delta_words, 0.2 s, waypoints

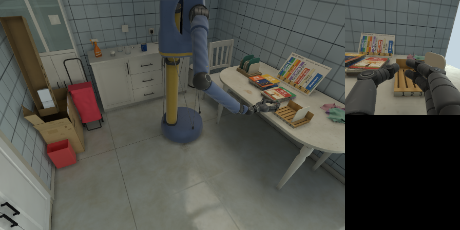R 859 884 1215, 94 -2 34, 34 -1 -94, 14, tips 0 -19 177, 15 17 178, -15 17 178. Base. Camera 1754, 1 64 77, 100 -1 0

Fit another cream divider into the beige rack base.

R left 21 up 4 away 52 tipaway 0t500500500i500501500m500500500
